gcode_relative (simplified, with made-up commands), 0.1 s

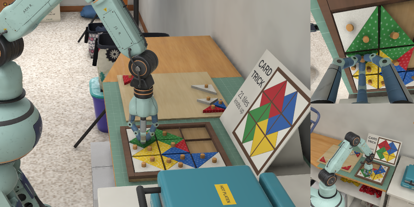R 432 -208 43, 0 0 -100, 79 -61 0, 8, tips 0 -11 146, 11 6 146, -10 6 146. Base. Camera 249 -1655 842, 14 90 -42, 99 -14 2

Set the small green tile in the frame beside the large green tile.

G91 G1 X0.2 Y-0.2 Z-1.5 A0.0 B0.0 C0.0 S0.0
